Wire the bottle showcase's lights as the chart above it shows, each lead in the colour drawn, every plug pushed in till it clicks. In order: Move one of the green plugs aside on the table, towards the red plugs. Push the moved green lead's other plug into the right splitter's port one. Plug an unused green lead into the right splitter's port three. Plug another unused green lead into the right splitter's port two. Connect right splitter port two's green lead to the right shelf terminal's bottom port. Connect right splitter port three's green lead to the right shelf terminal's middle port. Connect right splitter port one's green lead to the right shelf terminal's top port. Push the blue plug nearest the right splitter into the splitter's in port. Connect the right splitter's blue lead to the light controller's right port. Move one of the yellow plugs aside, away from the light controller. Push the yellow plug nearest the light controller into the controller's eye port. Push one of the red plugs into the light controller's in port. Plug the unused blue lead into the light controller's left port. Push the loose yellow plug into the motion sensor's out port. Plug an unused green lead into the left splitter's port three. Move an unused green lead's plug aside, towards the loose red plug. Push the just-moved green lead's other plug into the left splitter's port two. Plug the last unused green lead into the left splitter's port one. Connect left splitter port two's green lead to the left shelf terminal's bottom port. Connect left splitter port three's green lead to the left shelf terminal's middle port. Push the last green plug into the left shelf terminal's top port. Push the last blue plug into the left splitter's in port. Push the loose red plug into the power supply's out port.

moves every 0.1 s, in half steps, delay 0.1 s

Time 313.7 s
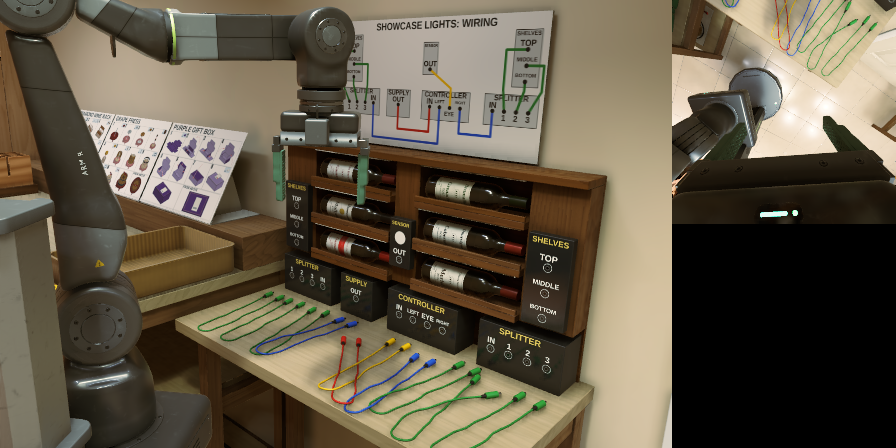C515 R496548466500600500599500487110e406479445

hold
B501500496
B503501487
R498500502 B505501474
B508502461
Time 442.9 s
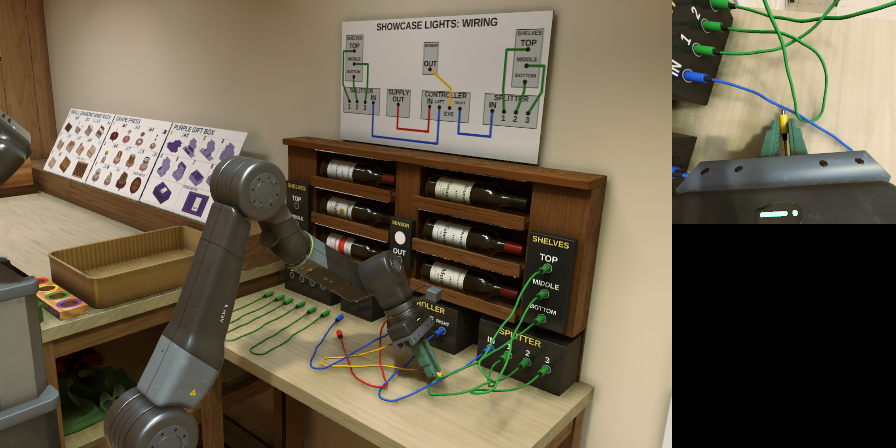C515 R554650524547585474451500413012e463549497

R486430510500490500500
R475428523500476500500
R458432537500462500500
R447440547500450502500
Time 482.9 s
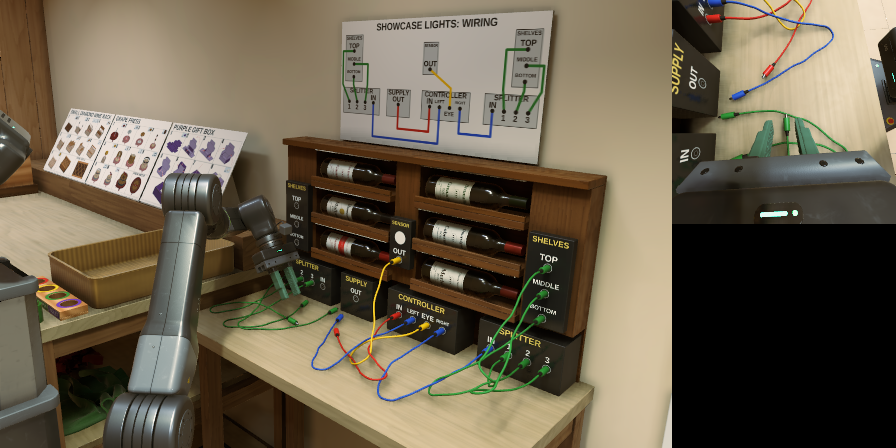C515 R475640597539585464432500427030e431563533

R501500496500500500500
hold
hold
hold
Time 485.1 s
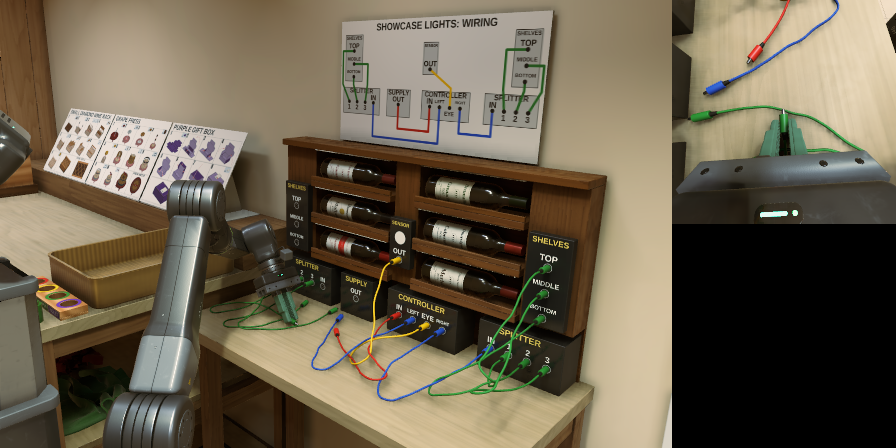C515 R475656596537585462429500430012e432567538

R498490498
R498474498
R500452498500498500500
R500432500500494500500
R497428508500484500500
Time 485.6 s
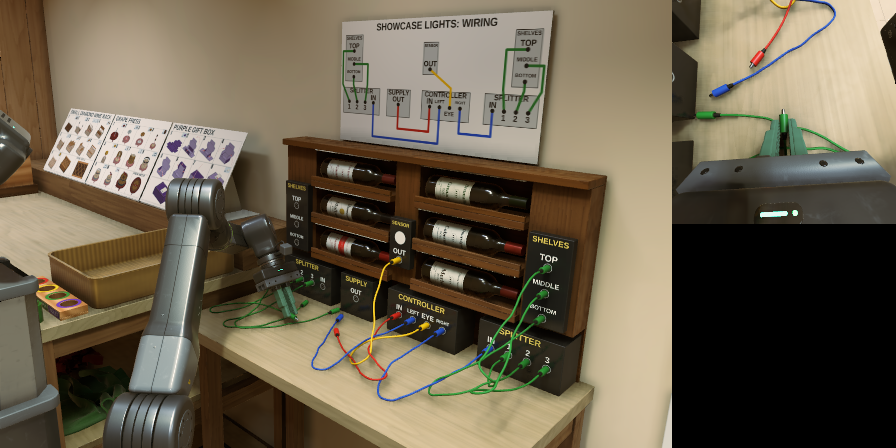C515 R475652596537585462429500429012e432565536

R493432521500468498500
R490446529498456498500
R490462529498450498500
R492472529500448498500
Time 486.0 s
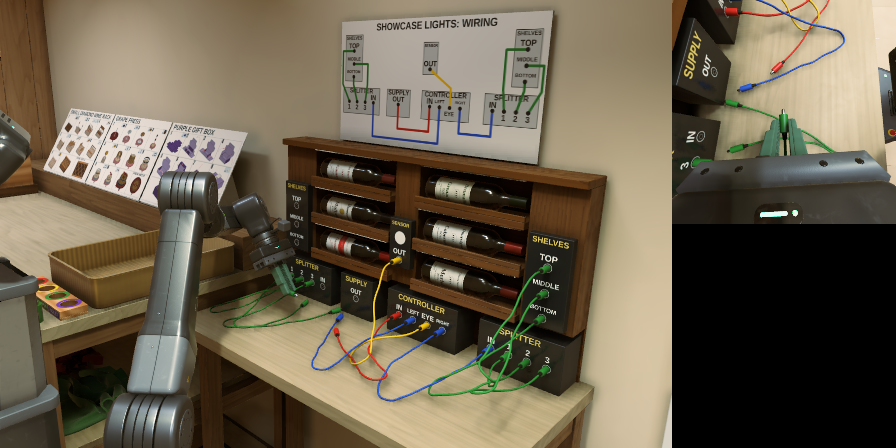C515 R473637600545584471446500416012e429561531

R492474531500448498500
R487472535500448498500
R483474538500450498500
R480472540500450498500
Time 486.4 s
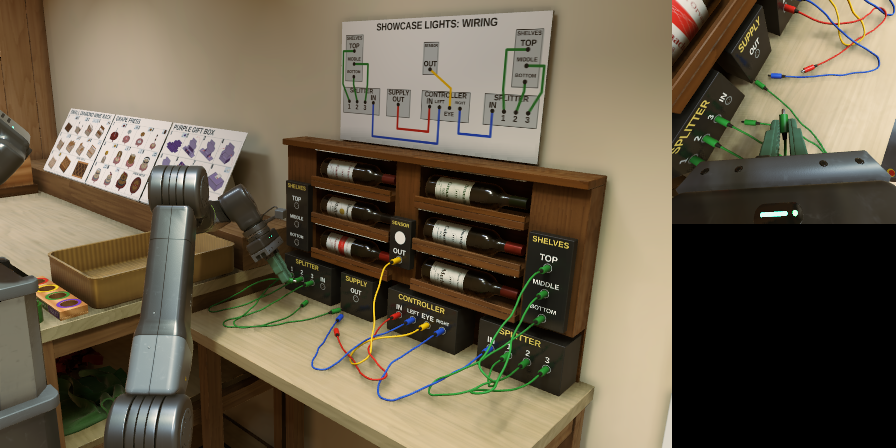C515 R471631608554583490482500402012e426558526

R478474541500448498500
R476474543502448498500
R476474543502450498500
R476474543500450500500
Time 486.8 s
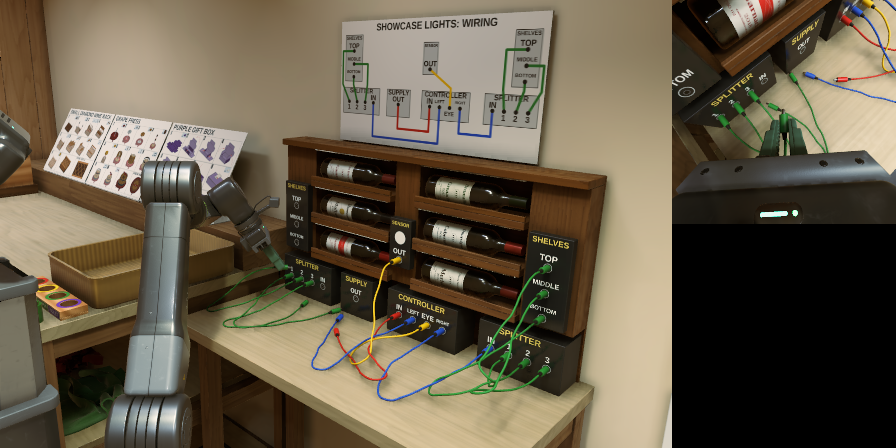C515 R466626617555582511520500402012e424555522

R478472543502450500500
R487472549502448498500
R498476556502448498500
R514484561502458500500
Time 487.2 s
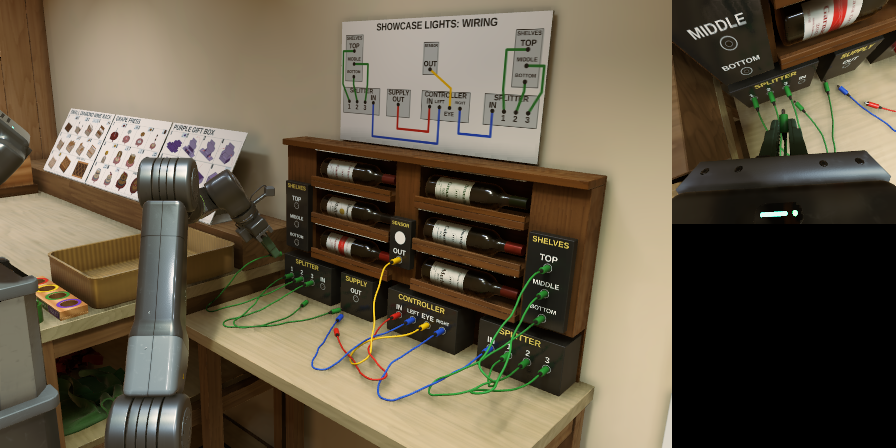C515 R462620627548582531555500416012e424553520

R527492554502474500500
R528496542502488500500
R524500528500496498500
R516498514
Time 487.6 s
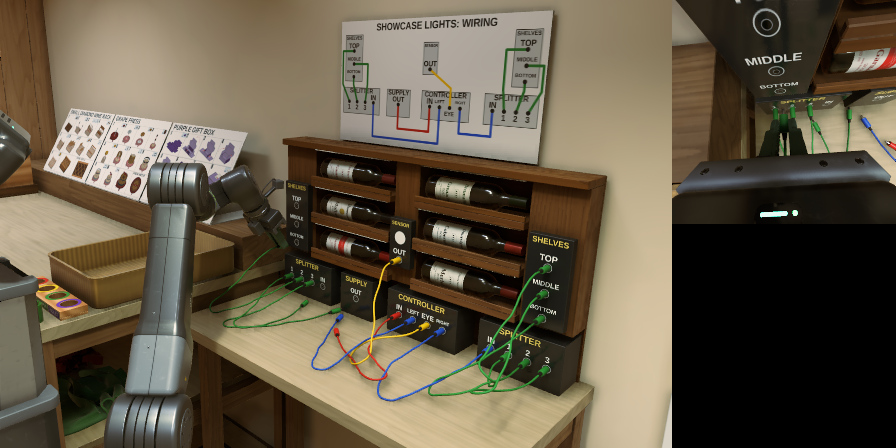C515 R466619639540582542572500430012e427557525

R507498505
hold
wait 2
R502498498
hold
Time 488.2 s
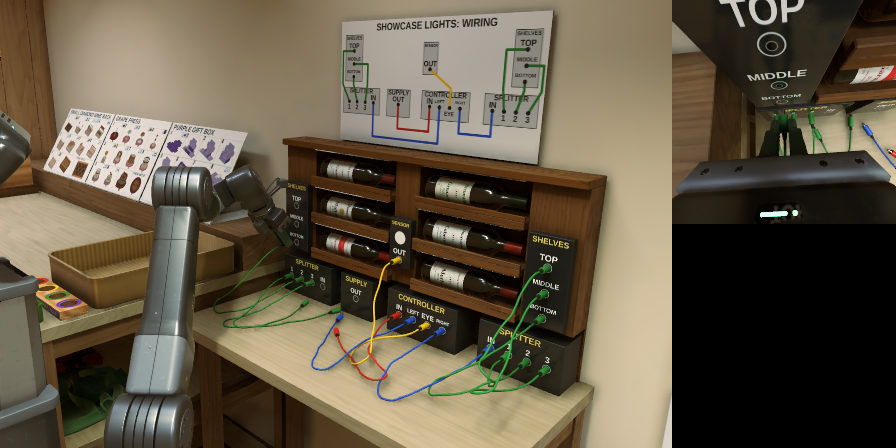C515 R468619642541581542572499431012e428559528

hold
hold
R500498498
R504500501
R505500505
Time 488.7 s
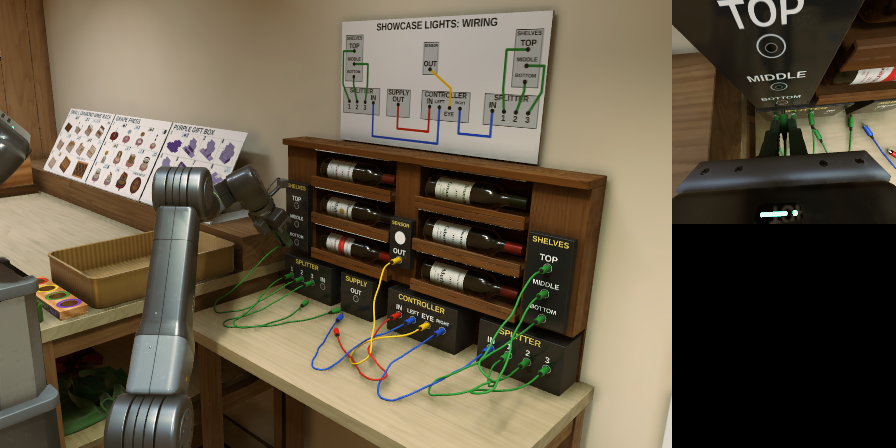C515 R469619642541581542572499431012e428559528

R507500505
R507498505
R507498505
R507498505
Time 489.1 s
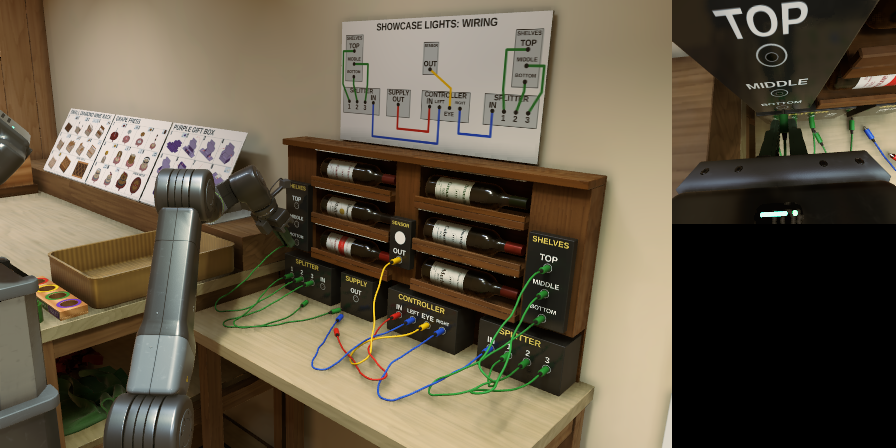C515 R470619644541581541572499431012e429560530

R507496505
R509496505
R511498508502500500500
R511498508
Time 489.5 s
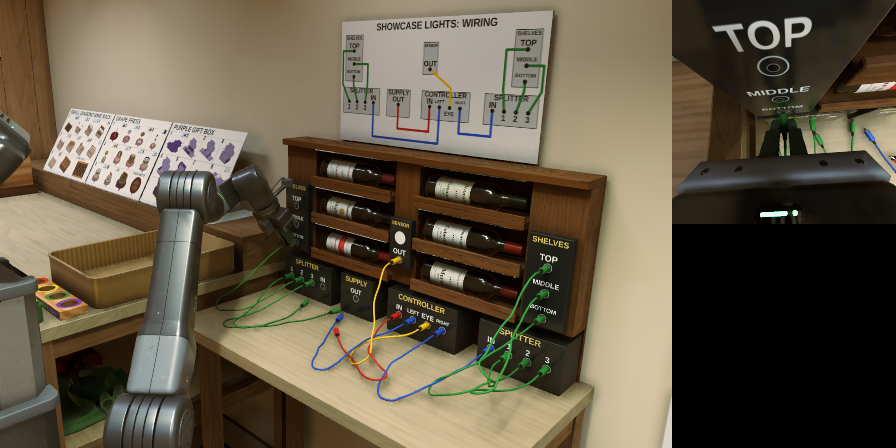C515 R471619645540582541572500431012e429561531

R513498510
R511498508
hold
hold
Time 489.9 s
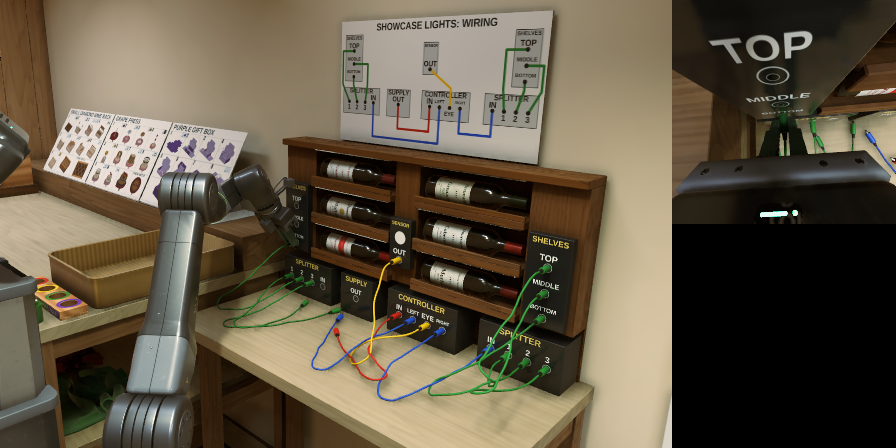C515 R472619646540582541572500431012e430562532

R506498503502500498518
hold
hold
R506498503
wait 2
R499496496
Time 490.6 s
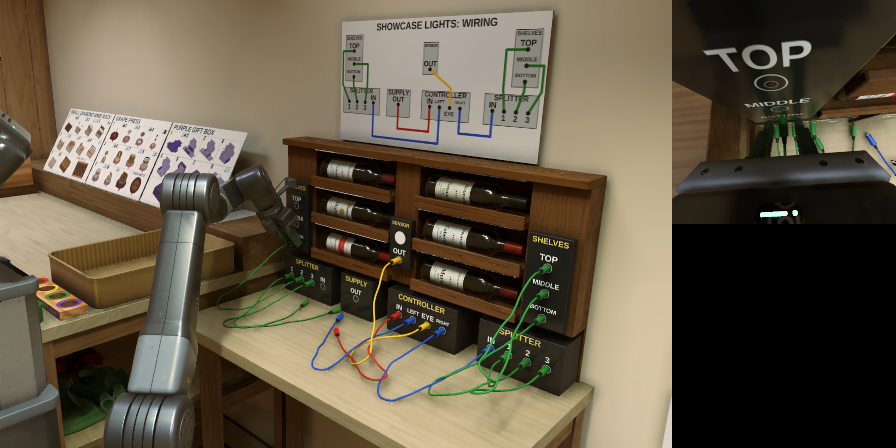C515 R473619647540582541572500431030e430563533

hold
hold
hold
R490486486498500502500
R482476473497498504500
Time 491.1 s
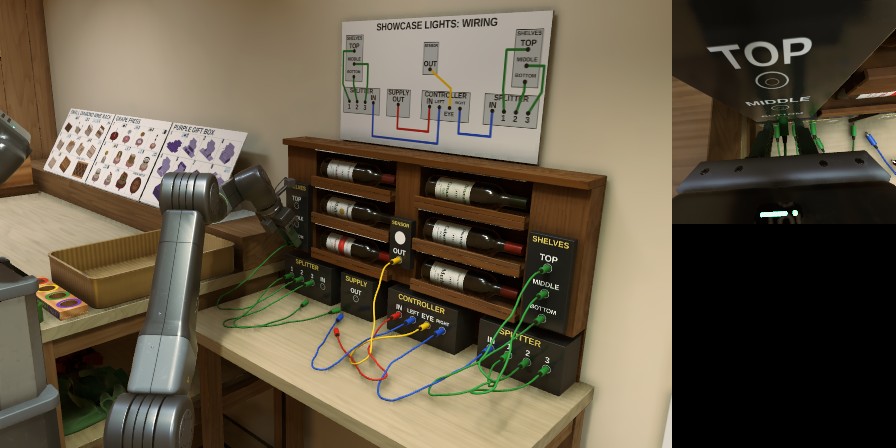C515 R473619646540582542572500431030e430562532

R478470454495494505500
R484474439493490505500
R499490423495484503500
R514512413498476502500
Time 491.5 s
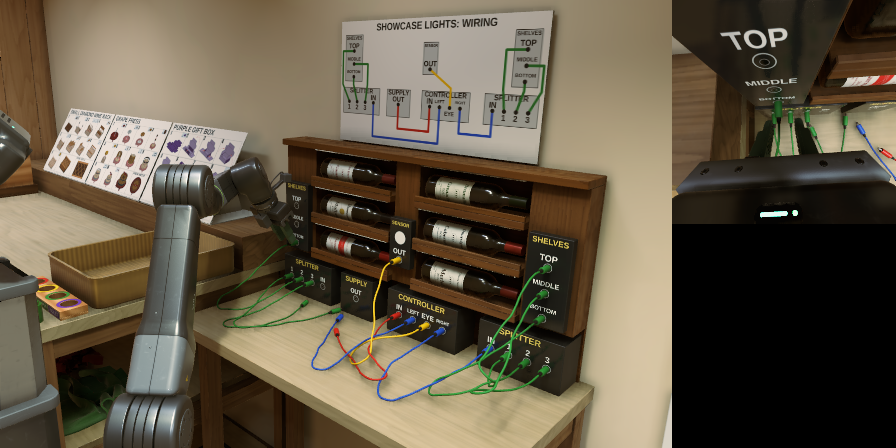C515 R469614638536584540575500434030e429556524

R526536419500472502500
R533554436500472500500
R537572465500476500500
R536580489500482500500
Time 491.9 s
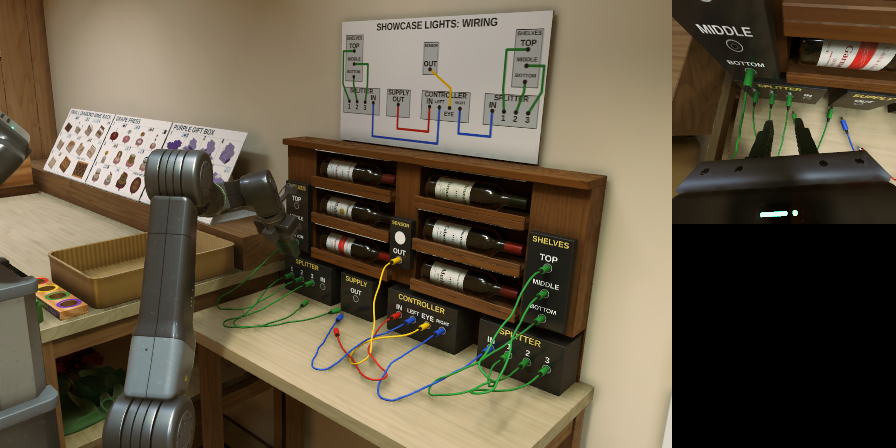C515 R474621622527585546586500449030e432548510

R530574504500486500500
R523558507500490500500
R517540506500494500500
R512526504
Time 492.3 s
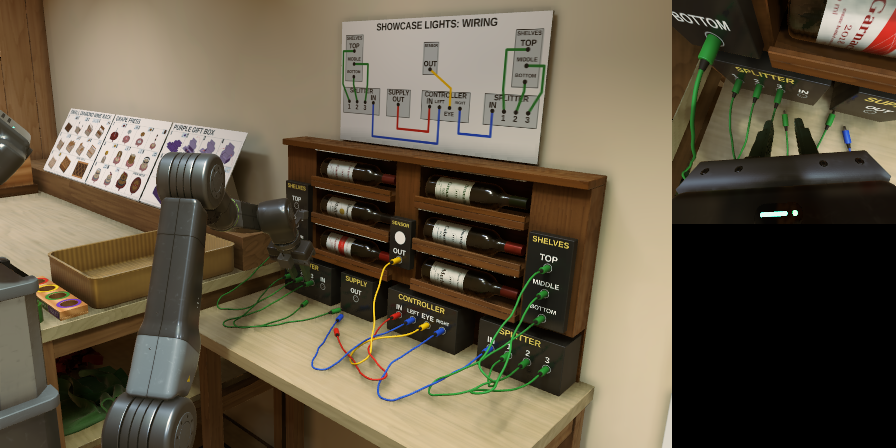C515 R480637622522584549591500459030e436550514

R506512501500498500500
R502504498
R500500498
hold
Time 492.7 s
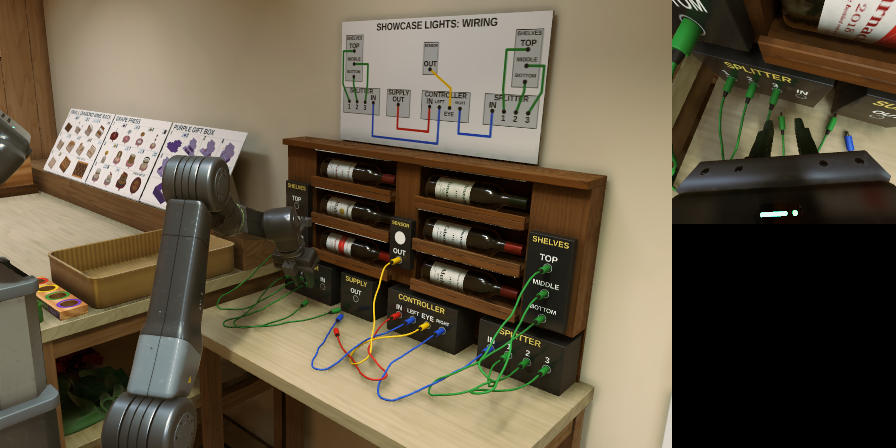C515 R482641623521585549592500461030e438552517

hold
R500498498
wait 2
R504504501500500500493
R509512505
R507522505
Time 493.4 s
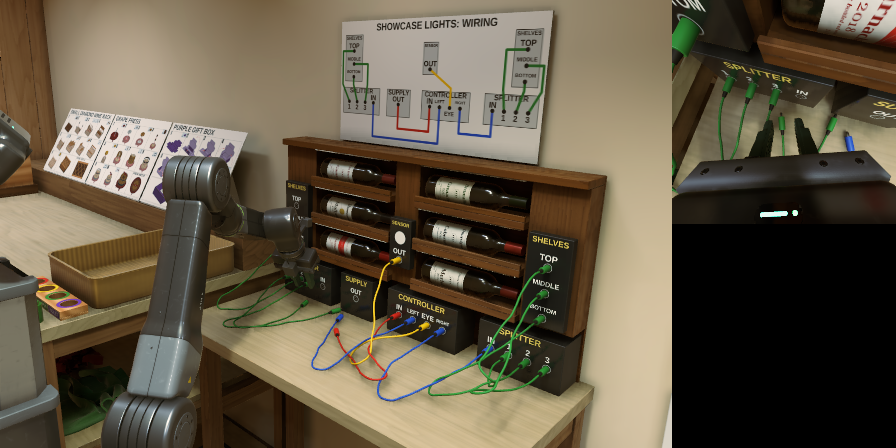C515 R482641623521585549592500461030e438552517

R504528501
R502534498
R500534498
R492528503
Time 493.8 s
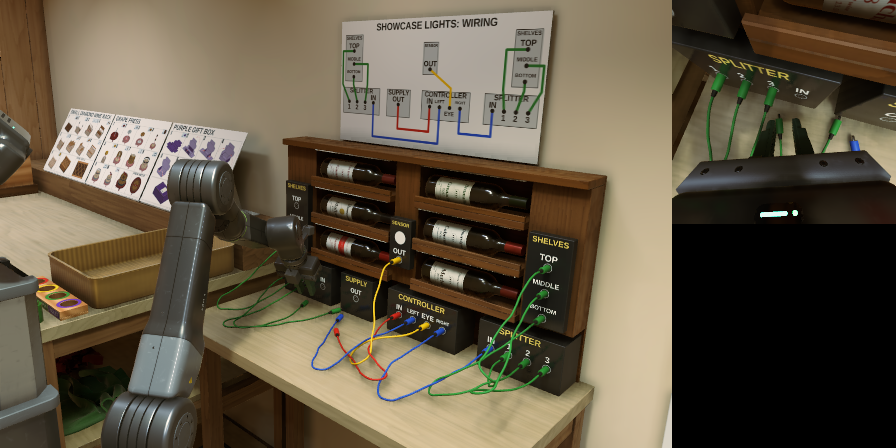C515 R484648624521585549592500461023e439554521

R483522504
R488520502
R494518499
R498514498
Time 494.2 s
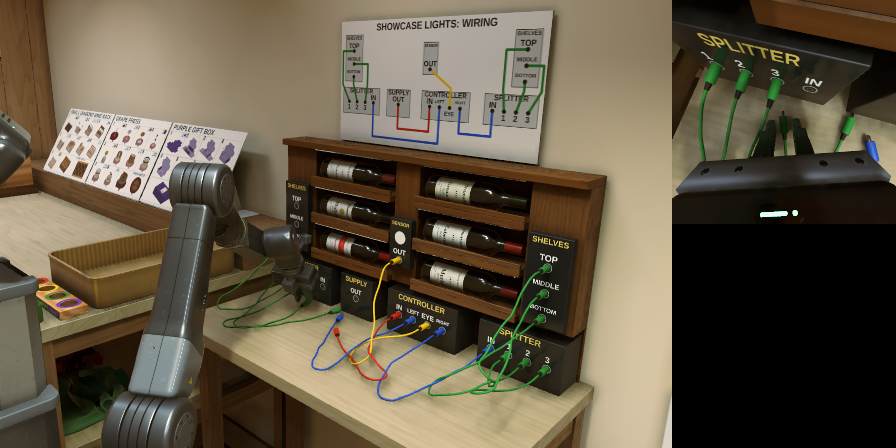C515 R481653625521585549592500461023e439556523

R500508498
hold
hold
hold
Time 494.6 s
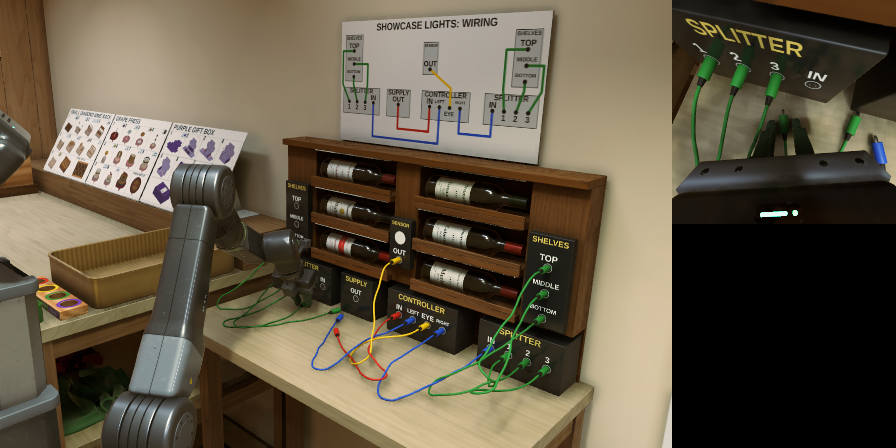C515 R481656625521585549592500461023e439557524

R500498498500502500477
hold
hold
hold
hold
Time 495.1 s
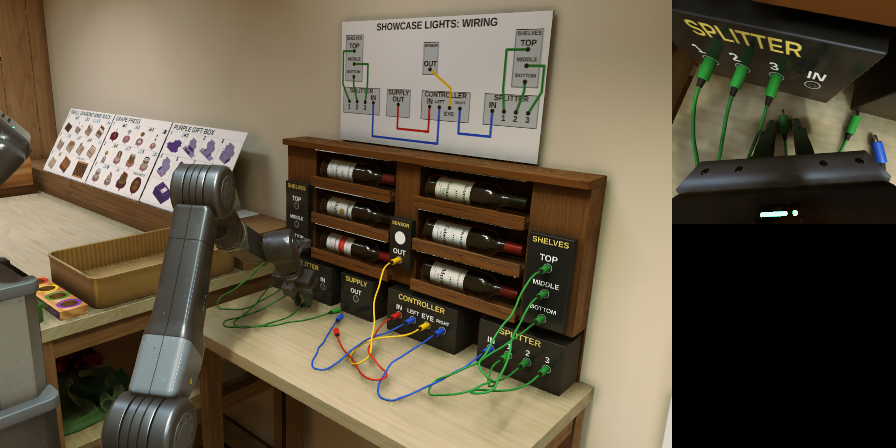C515 R481656625521585549592500460022e439557524

hold
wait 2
R495480493
R488460486
R482438481
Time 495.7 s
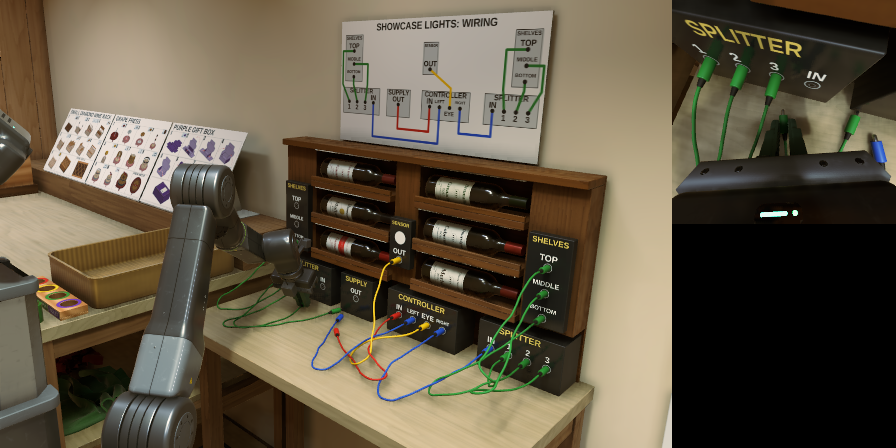C515 R481655625521585548592500460011e438556524

R477426479
R469414477500504500500
R458408480500508500500
R447408487500514500500
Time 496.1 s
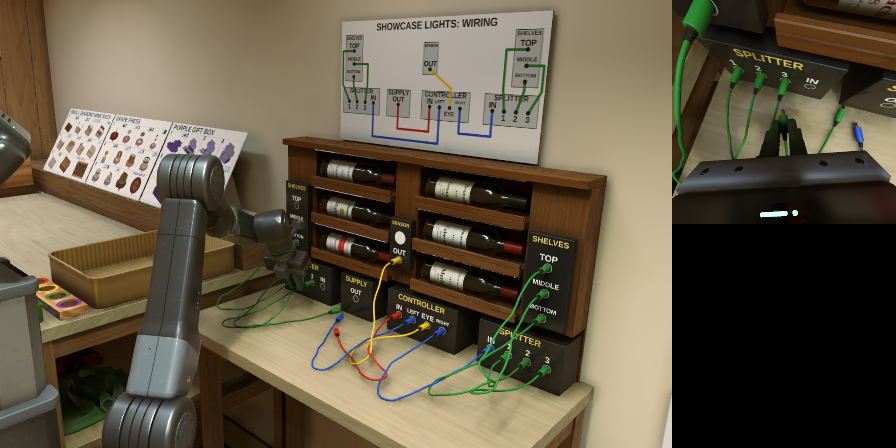C515 R476640621522585548591500459011e435550514

R440410494500518500500
R440412498500520500500
R443414504500522500500
R453416520500524500500
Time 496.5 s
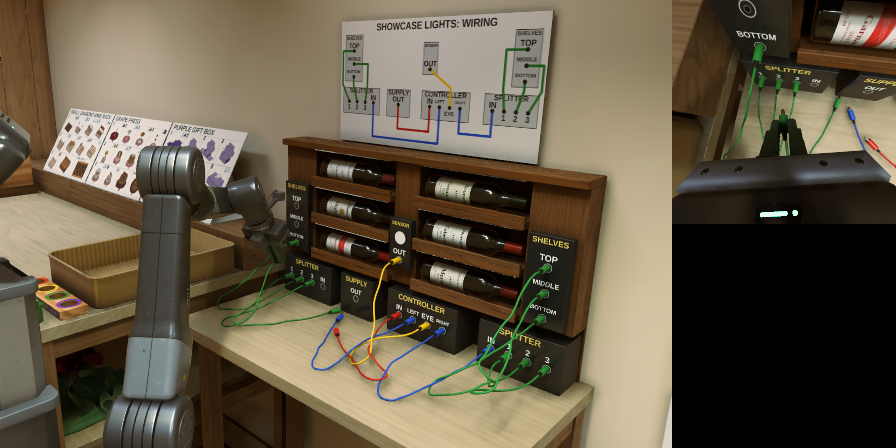C515 R464621619528585545586500448011e429546506

R468424538500526500500
R503450561500522500500
R535476578500516500500
R550496572
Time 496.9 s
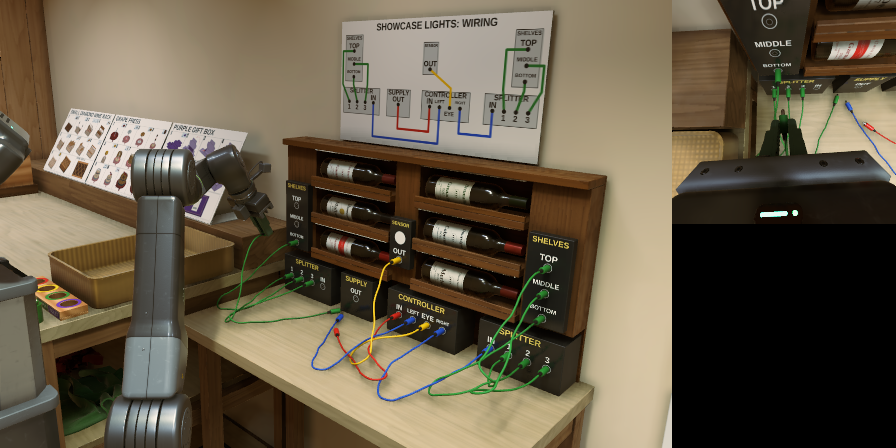C515 R457605627535585540575500434011e425549513

R547502555502504500500
R535500535
R523500521
R513500510
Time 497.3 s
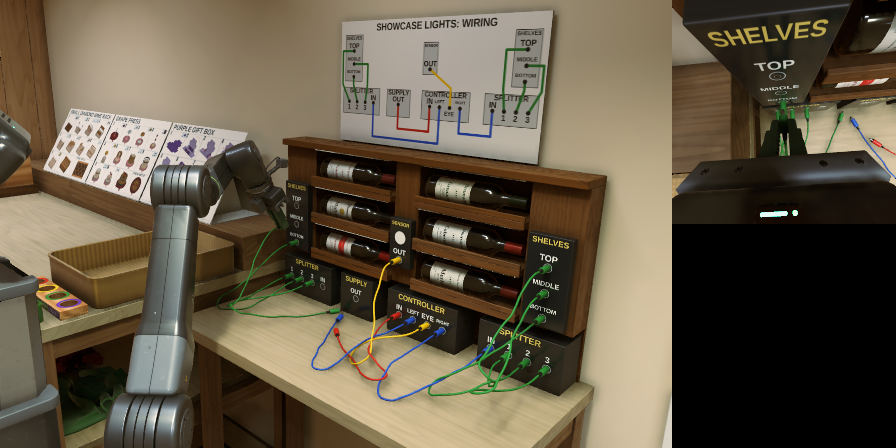C515 R467605640537585538572500430011e428558527

R506500503
hold
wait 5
R502496498
R506496503
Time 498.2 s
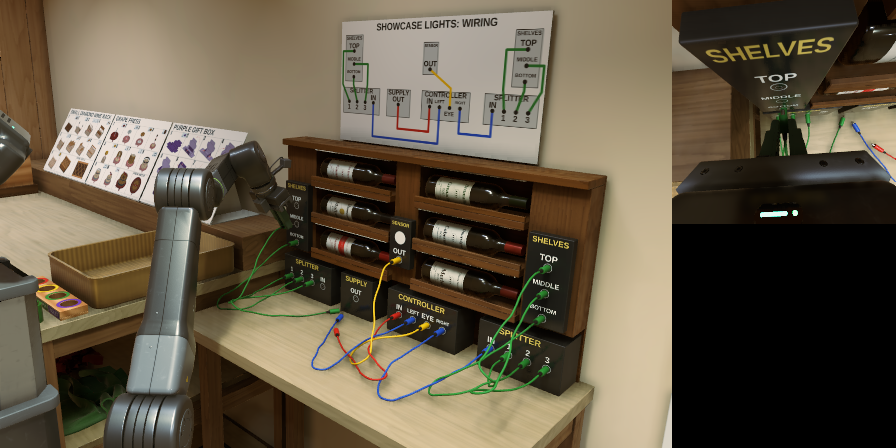C515 R468606642537585538572500431011e429560529

R507498505
R507500505
R507498505
R507498505
